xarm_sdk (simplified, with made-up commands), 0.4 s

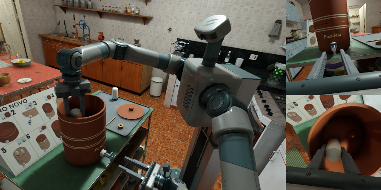R 657 97 1106, 0 0 -100, -88 -48 0, 47. L 437 185 901, 85 -52 1, -52 -85 0, 44. Base. Camera 473 695 1543, -15 -87 -46, -99 12 10
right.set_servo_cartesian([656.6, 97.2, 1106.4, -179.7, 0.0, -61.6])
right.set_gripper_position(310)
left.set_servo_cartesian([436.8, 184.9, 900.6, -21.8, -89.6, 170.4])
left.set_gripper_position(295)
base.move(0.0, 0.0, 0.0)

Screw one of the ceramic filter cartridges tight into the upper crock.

right.set_servo_cartesian([656.8, 97.0, 1106.2, -179.8, -0.1, -119.2])
right.set_gripper_position(244)
